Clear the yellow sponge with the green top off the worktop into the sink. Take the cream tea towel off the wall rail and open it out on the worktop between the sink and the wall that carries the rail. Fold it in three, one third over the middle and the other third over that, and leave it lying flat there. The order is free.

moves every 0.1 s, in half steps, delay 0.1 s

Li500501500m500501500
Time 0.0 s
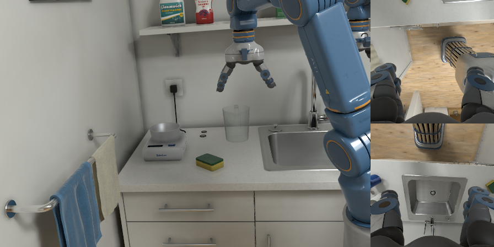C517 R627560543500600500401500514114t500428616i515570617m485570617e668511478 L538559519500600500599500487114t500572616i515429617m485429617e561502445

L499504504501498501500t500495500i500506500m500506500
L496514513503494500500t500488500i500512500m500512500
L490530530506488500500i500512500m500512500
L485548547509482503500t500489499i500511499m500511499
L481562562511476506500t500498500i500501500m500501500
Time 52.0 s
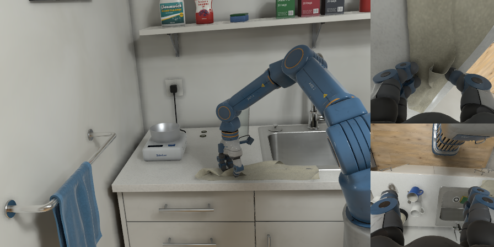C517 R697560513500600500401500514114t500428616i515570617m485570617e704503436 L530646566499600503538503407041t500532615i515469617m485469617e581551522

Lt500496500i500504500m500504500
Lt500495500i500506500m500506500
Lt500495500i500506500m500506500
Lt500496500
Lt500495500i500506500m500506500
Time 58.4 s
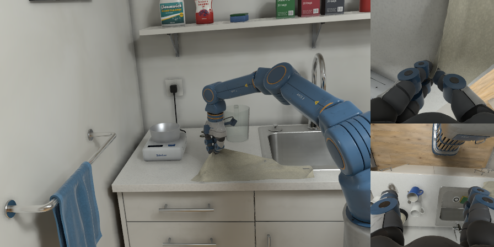C517 R697560513500600500401500514114t500428616i515570617m485570617e704503436 L516635590494599511548513413000t500506616i516491620m484491620e565567523

L476528541516492507500
L485528527513494504500
L492528514509494503500t500494496m501505498
L496526507t500500498i499501499m501500499
L499520501t500514502i499491500m501491500
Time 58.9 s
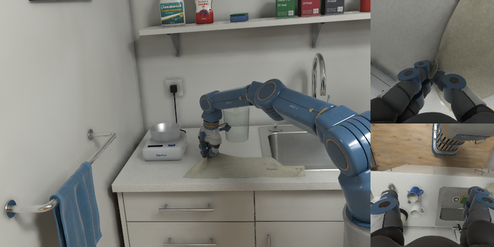C517 R697560513500600500401500514114t500428616i515570617m485570617e704503436 L513643597490597520553522418000t500507616i516491620m484491620e561576523

L499512501503500500500t500519501i499485498m501484498
L500504503504500501500t500519501i499483499m501483498
L499500504503500503500t500513499i500484500m500487498
L496500507504500504500i500492499m500491499
L492502509506500503500i500496499
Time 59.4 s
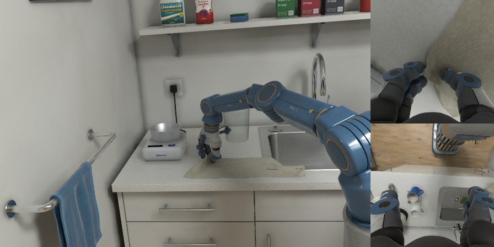C517 R697560513500600500401500514114t500428616i515570617m485570617e704503436 L512645598488597523552526419026t500526616i515476618m485478618e561576523

L493500513509500503500t500500499i500500499m500498500
L493490513509500503500t500505500i500495500m500494500
L496474510506498503500t500510500i500489500m500489500
L499454501503490500500t500515500i500485500m500484500
L503442491499482496500t500502500i500499500m500498500
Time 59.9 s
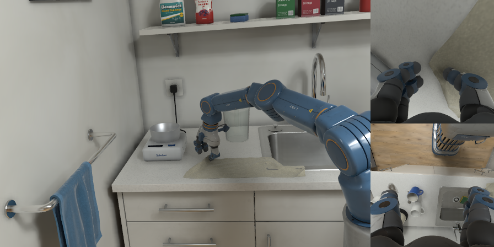C517 R697560513500600500401500514114t500428616i515570617m485570617e704503436 L511640601486595528554531422043t500534616i515468618m485468618e562573523

L508440474493466490500t500502500i500497500m500497500e523464500
L515448459489452486500t500505500i500494500m500494500
L518452450486442480500t500512500i500487500m500487500
L518456445484436479500t500516500i500484500m500484500
L515460442483436480500
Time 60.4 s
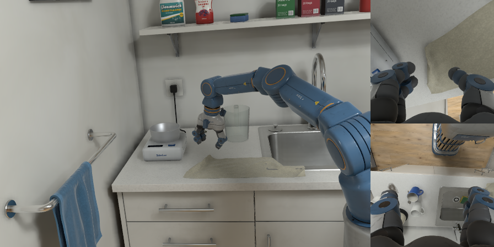C517 R697560513500600500401500514114t500428616i515570617m485570617e704503436 L514625590491599512587514453064t500544616i515458618m485458618e567563523

L517462446483440480500i500492499
L512472459487454485500
L508482474491472492500
L504492487494486494500
hold
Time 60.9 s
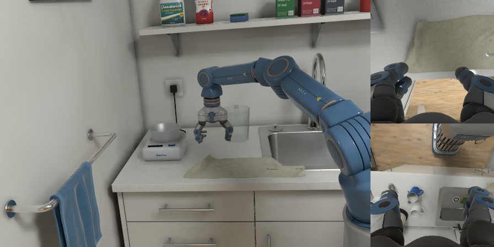C517 R697560513500600500401500514114t500428616i515570617m485570617e704503436 L517619581500600500599500487079t500552616i515450617m485450618e567558522

hold
hold
L503504500500512503500t500503500i500497500m500497500
L508510500499524504500
L517518500497542506500
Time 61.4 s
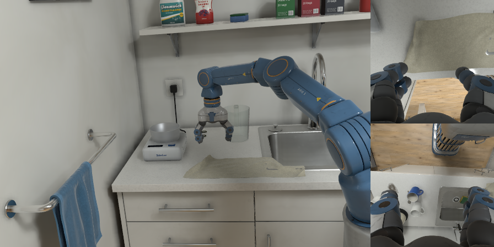C517 R697560513500600500401500514114t500428616i515570617m485570617e704503436 L518620581499600499598501478082t500553616i515448617m485449618e568558522

L523526500497556509500e538498510
L524530498496564510500e542498508
L525532500496568510500e541496507
L525530500496570510500
L525530500496570510500
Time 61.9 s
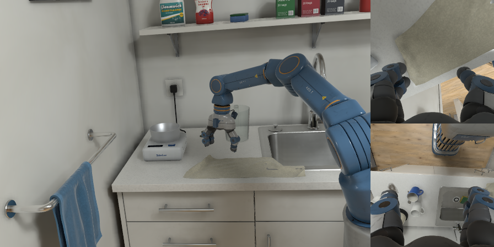C517 R697560513500600500401500514114t500428616i515570617m485570617e704503436 L524628581490599499568506427084t500554616i515447617m485447618e579557524

L525532500496570510500
L525532500496570510500
L525530500496568510500
L525530500496566510500e527492498
L523532500497556509500e523498500
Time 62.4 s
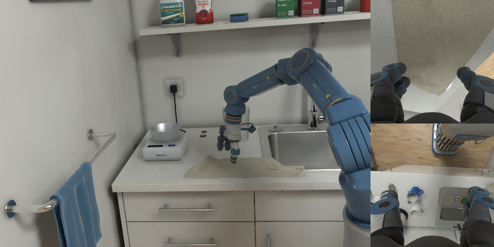C517 R697560513500600500401500514114t500428616i515570617m485570617e704503436 L532637581482598505509507401084t500554616i515447617m485447618e587553523

L517536500496544507500
L508536500497526503500
L501534499499510501500
L500526500
L500518500
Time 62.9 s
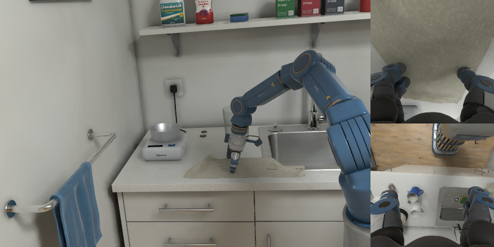C517 R697560513500600500401500514114t500428616i515570617m485570617e704503436 L534646581480598507486504401084t500554616i515447617m485447618e588556524

L490508499
L476506496
L453506493
L438506492
L429506492
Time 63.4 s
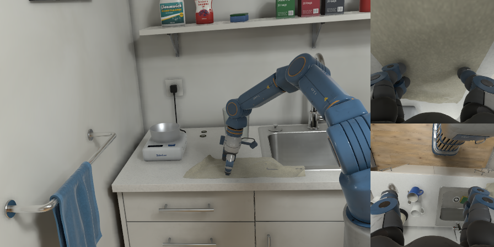C517 R697560513500600500401500514114t500428616i515570617m485570617e704503436 L526647580480598506487504401085t500555616i515447617m485447618e582558525

L425506493
L422506496t500499500
L422506499e445532496
L421506501e443538492
L421504501e435542489
